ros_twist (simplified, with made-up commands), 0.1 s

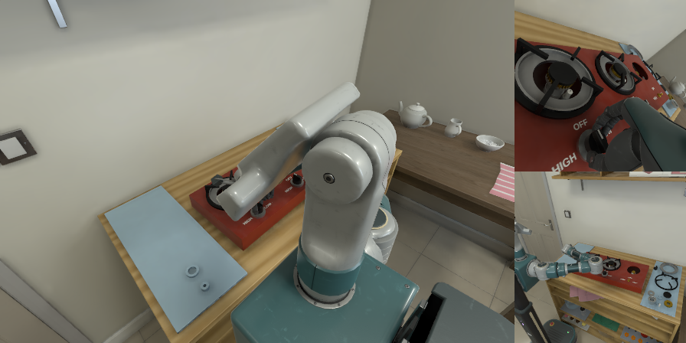R 414 -227 952, -1 0 -100, 56 -83 -1, 27, tips 15 25 124, 24 66 125, 7 68 125, -10 42 56, -22 42 51. Base. Camera -24 183 1558, 57 -55 -61, -71 -70 -4

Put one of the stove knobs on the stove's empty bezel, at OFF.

twist: {linear: {x: -0.001, y: -0.001, z: -0.011}, angular: {x: 0.00, y: 0.00, z: 0.00}}
gripper: {position: 0.013}
thumb: {thumb_x: 0.000, thumb_y: 0.000, thumb_z: 0.000}
index: {index_x: 0.000, index_y: 0.000, index_z: 0.000}
middle: {middle_x: 0.000, middle_y: 0.000, middle_z: 0.000}
ring: {ring_x: 0.000, ring_y: 0.000, ring_z: 0.000}
little: {little_x: 0.000, little_y: 0.000, little_z: 0.000}
cmd_vel: {linear: {x: 0.000, y: 0.000}, angular: {z: 0.00}}
